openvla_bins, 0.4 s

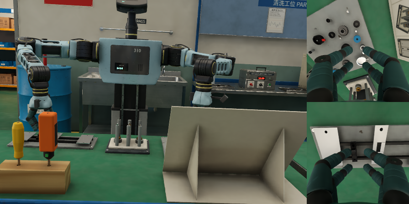R -466 103 1184, -4 98 20, 100 3 4, 23, tips 19 -20 131, 19 19 131, -19 19 131, -19 -19 131. L 180 88 1085, -5 98 19, -37 16 -91, 19, tips 18 17 131, 19 -18 131, -19 -18 131, -19 17 131. Base. Camera 415, 5 -98 -19

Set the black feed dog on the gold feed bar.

127 128 128 128 128 128 52 128 128 128 128 128 128 128 128 128 128 128 128 128 128 128 128 128 128 43 128 128 128 128 128 128 128 128 128 128 128 128 128 128 128
